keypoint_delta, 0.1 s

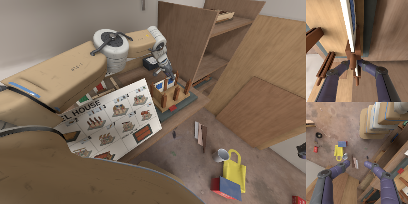R 382 263 47, -1 100 -1, -90 0 43, 34, tips 0 -25 146, 0 25 147. L 117 421 559, 41 88 24, -56 3 83, 2, tips 0 8 145, 0 -11 146. Base. Head 25 50. Camera 550, 0 77 64, 100 0 0

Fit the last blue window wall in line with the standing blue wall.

R500500500504500499496500503t500500500i500500500 L501483501490500512507499487t500511500i500491500 B500500500 E499500
